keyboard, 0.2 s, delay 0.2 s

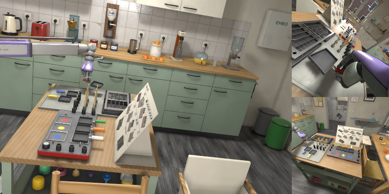R -302 622 1847, 0 100 0, 6 0 -100, 10, tips 17 38 120, 22 66 122, 5 61 122, -8 29 64, -17 30 57. Base. Camera 1580, 6 34 94, 99 -17 0

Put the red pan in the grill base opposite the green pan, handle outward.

> a4 r27 s25 x10
